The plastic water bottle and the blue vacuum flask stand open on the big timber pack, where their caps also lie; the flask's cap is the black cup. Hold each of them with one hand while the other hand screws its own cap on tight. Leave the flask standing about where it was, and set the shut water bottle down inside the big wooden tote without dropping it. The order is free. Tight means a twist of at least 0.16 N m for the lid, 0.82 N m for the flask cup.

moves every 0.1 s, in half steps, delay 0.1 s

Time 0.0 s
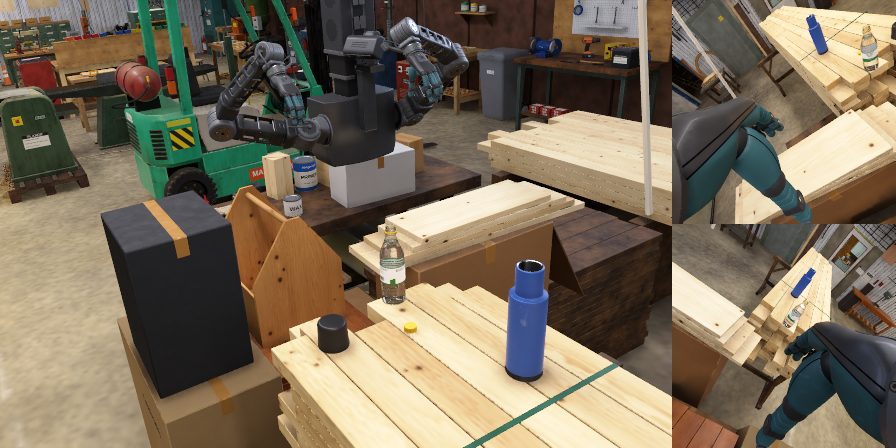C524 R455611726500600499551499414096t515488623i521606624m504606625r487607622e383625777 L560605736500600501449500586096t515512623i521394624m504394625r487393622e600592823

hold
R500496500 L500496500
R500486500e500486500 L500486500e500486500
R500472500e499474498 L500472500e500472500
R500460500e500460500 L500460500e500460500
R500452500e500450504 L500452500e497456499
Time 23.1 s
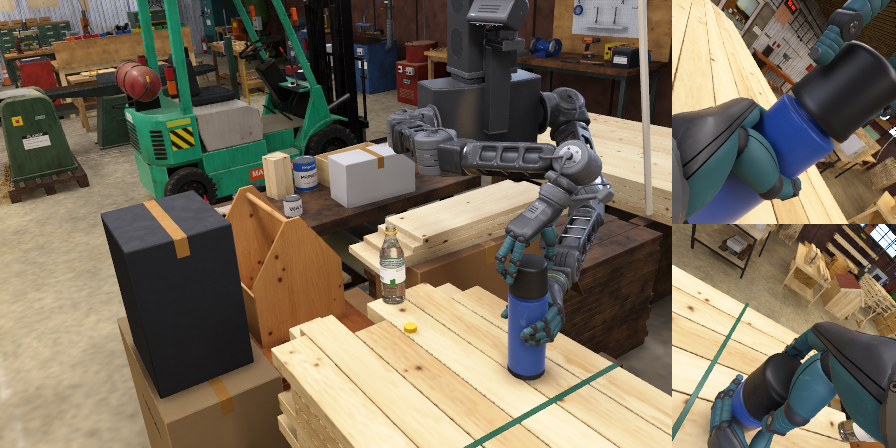C524 R583642506500600500406500465082t514499624i524598627m506594625r490542558e550605585 L577672505409523466465500594052t515483623i521409626m504422625r488416622e656653623

Ri500507498r500499505
Rr500499505
Rt500501500i500499500r500499504
Ri500495501
Ri500493501
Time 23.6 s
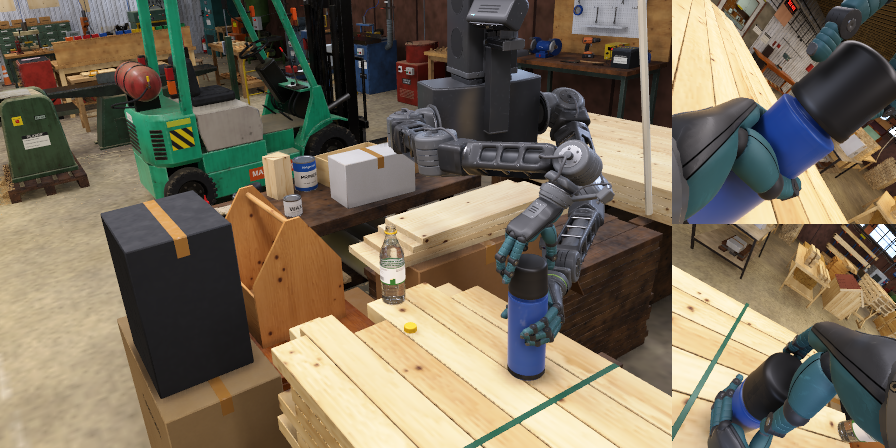C524 R583642506500600500406500465085t515499624i524602625m506595625r490540566e550605585 L577672505409523466465500594052t515483623i521409626m504422625r488416622e656653623

Ri500492500
R500500500500498500500
R499500498500472500500
R499500498499440498500e413498493
R496500498501418497500
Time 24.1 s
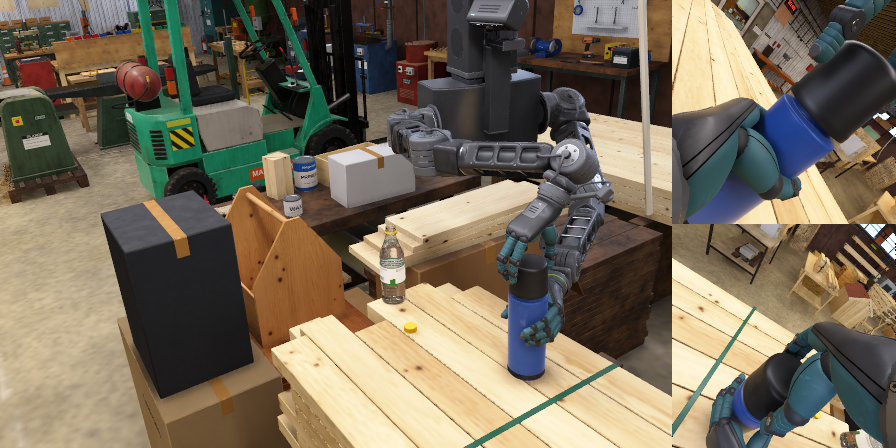C524 R583642506500600500416500446080t515499624i524594625m506595625r490540566e541605585 L577672505409523466465500594052t515483623i521409626m504422625r488416622e656653623

R497500499502408499500
R497502499502402499500e397508513
R499502498501400497500 Le500508500
R499502498501400497500e416512523
R500502500501398497500
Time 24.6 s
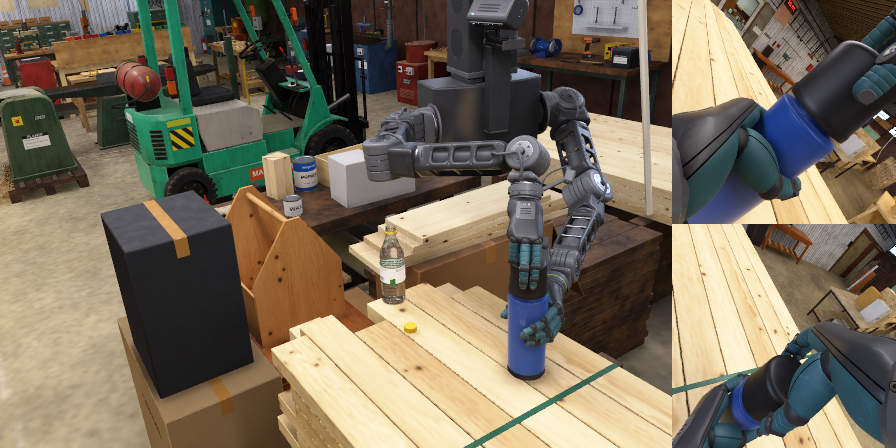C524 R583643506499600500490500400080t515499624i524594625m506595625r490540566e515607588 L577672505409523466465500594052t515483623i521409626m504422625r488416622e656654623

R499498498501400497500
R499500498501404497500
R501500497501408497500
R501500497501408497500e512516493 Lt501474495i500510501r500504499
R502500499499408498500t500506500i500495500m500495500
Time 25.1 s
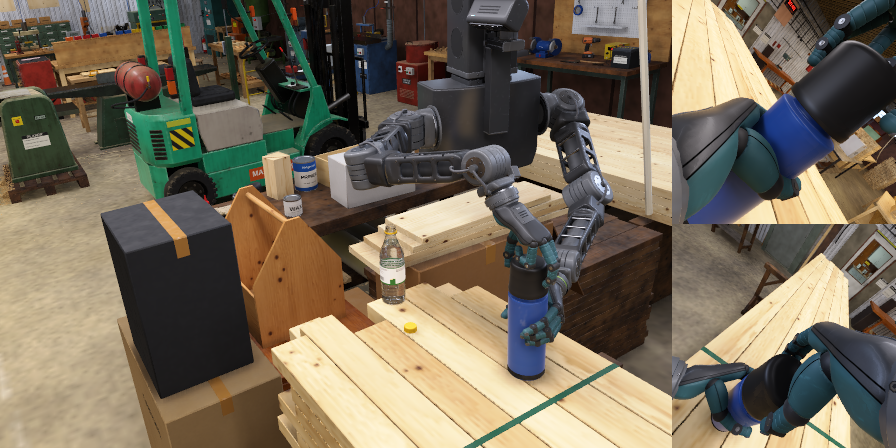C524 R583642506500600501565501424080t515499624i524594625m506595625r490540566e509612590 L577672505409523466465500594052t515483623i521409626m504422625r488416622e656654623

R502498499499406498500
R503502501499408498500t500506500i500495500m500495500
R503500501499438498500t500501500i500494500m500495500
R501500502m500495500
Rt499500500i500499500m500495500
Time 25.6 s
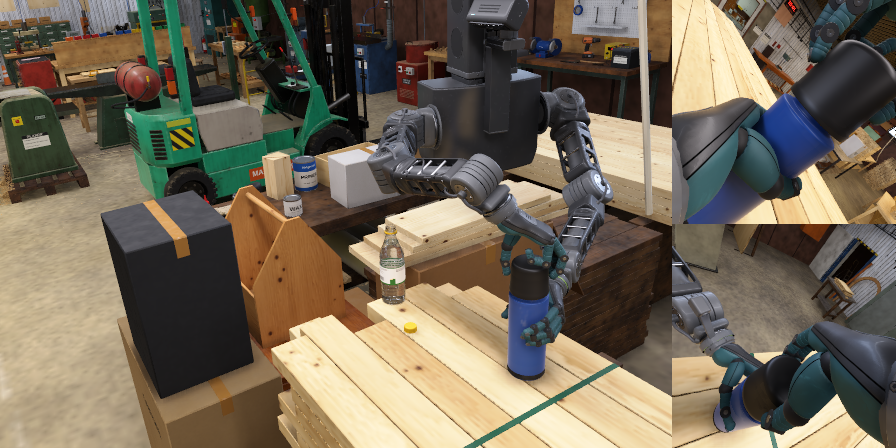C524 R584642505501600500599499483069t516503624i524587625m506588625r490540566e523613586 L577672505409523466465500594052t516483623i521410626m504422625r488416621e655653623

Rt499506500i500498500m500499499
Rt500521500i500491500m500493499r500500498
Rt501534496i499485499m500487497r500500497
Rt501537494i499481498m500483497r500500497
R500500500500504500500t501537494i498480498m500482497r500500497
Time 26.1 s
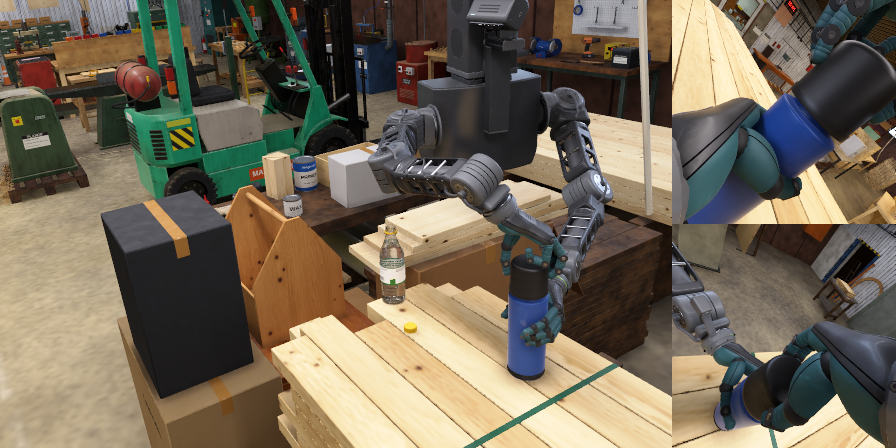C524 R583642505500600500599500483066t517506624i524586625m506586625r490540564e524613586 L577672505409523466465500594052t516483623i521410626m504422625r488416621e655653623

R499500498500534500500r500500497 Lt499474495i500509501r500503500
R499502498501570502500r500500497e429502518
R497502499501588502500r500500497
R500502500500592500500 Lr500505500
R500502500500592500500r500501497
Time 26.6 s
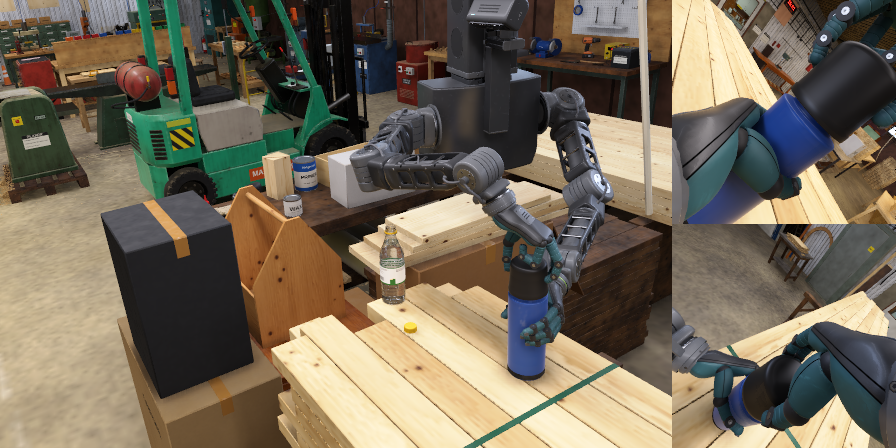C524 R583642505499600500573501431065t516506625i524585625m506586625r490540559e510612590 L577672505409523466465500594052t516482623i521409626m504422625r488415621e656653623

R500502500498592501500e492496502
R499502498498594501500
R502502499497598499500r500501499
R499502498497602499500
R499502498498602501500
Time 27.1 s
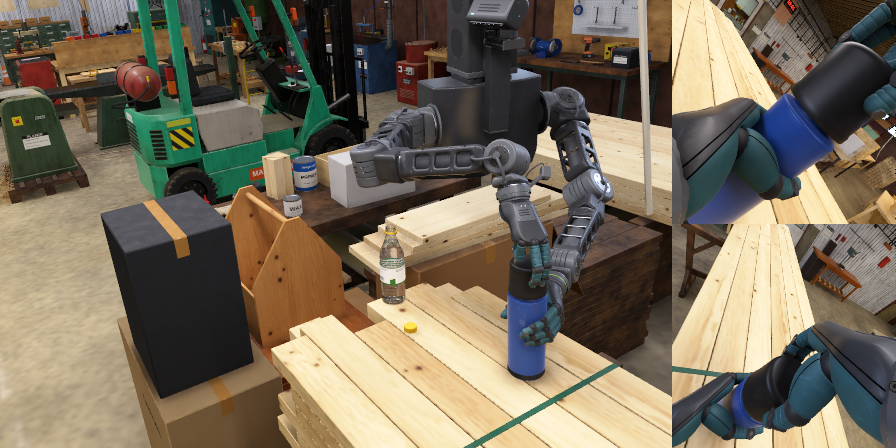C524 R583642506500600501494501400065t514505624i524585625m506586625r490542556e515610588 L576672505409523467466500594052t515482623i521409626m504422625r488415622e656653623

R499502498498602501500t505538494i498482498r500501500e583474480
R500500500497604502500
R500500500496600505500
R500500500498594504500t506538494
R498500501498584504500
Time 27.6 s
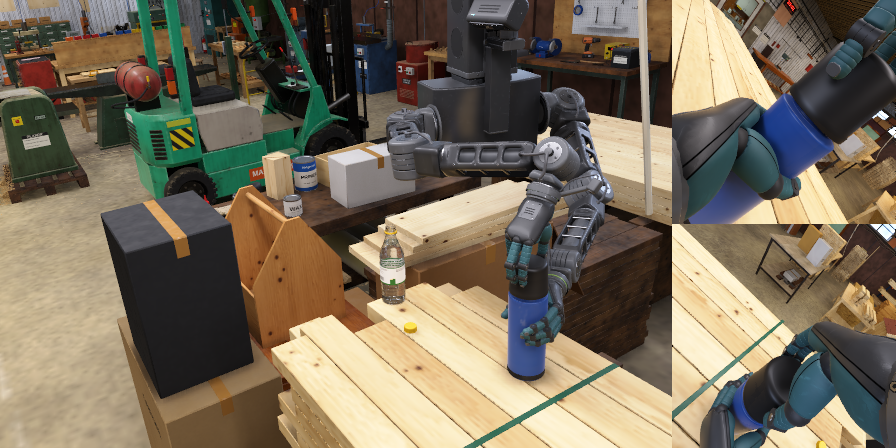C524 R584643505502600501418502443065t514505624i524585625m506586626r490543556e541606585 L577672505409523466465500594052t515482623i521409626m504421625r488415622e656653623

R499498503498554504500
R501498502498522504500
hold
hold
Rt506538494
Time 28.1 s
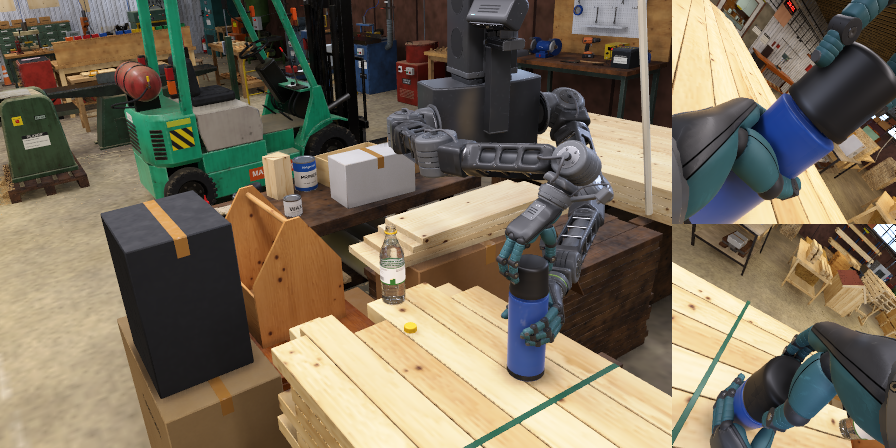C524 R584643506502600501406502465065t515505624i524585625m506586625r490543556e550606585 L577672505409523466465500594052t515482623i521409626m504421625r488415622e656653623

hold
Rt503521498i499490499m500490498
Rt499502500i500499500m500499500
R499496498t499498500i500502500m500502500
Rt499497500i500504500m500504500
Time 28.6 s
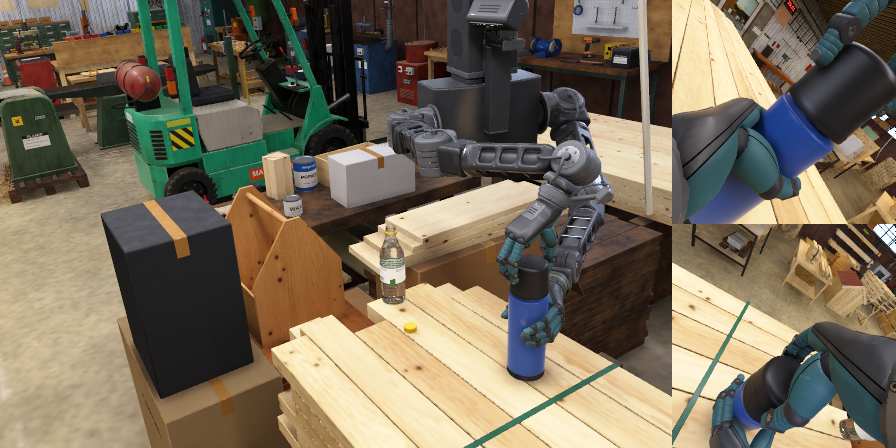C524 R583643505502600500406502465068t516503624i524586625m506586626r490543556e550606585 L577672505409523466465500594052t515482623i521409626m504421625r488415622e656653623

Rt500494500i500509500m500508500r500499502
Rt500495500m500507500r500499505
Rt500499500i500504500r500499505
Rm500501500r500499506 Lt501475495i499509501r500506499
R500502500500484500500r500499505
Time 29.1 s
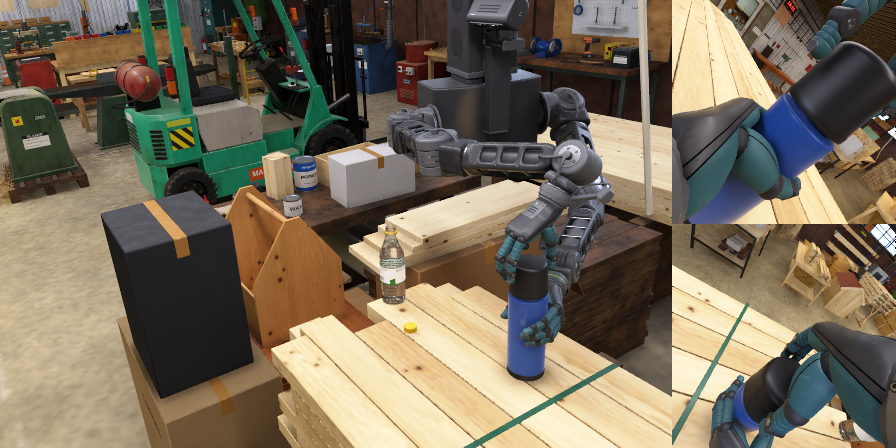C524 R583642505501600500406500465081t516499624i524595626m506595626r490542562e551606586 L577672505409523466465500594052t515482623i521409626m504421625r488415622e655653623

R500502500500452500500r500499504e429498492
R497502499500426500500 Lr499505499
R500500500500410500500
R500502500502402499500e393506511
R500502500501400497500
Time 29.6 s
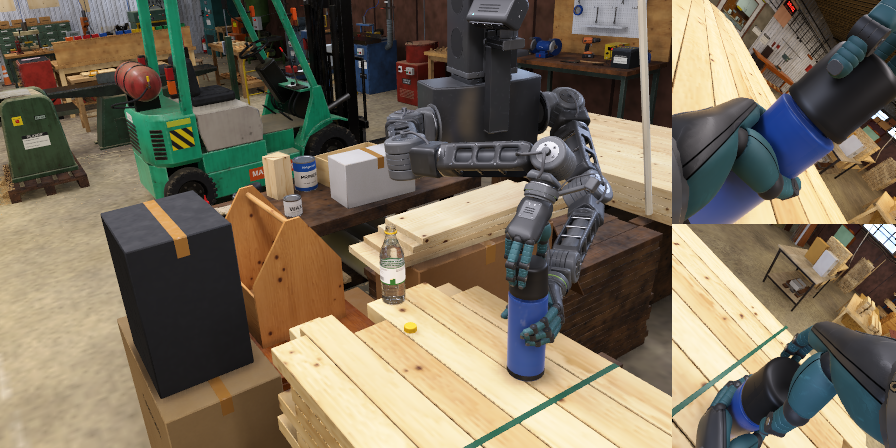C524 R583642505500600500441500419081t516499624i524595626m506595626r490541566e532606585 L577672505409523466465500594052t515482623i520409626m504422625r487415621e655653623

R500500500501400497500
R500500500501400497500e425514522
R499500498501400497500
R499498498501402497500
R502498499501406497500
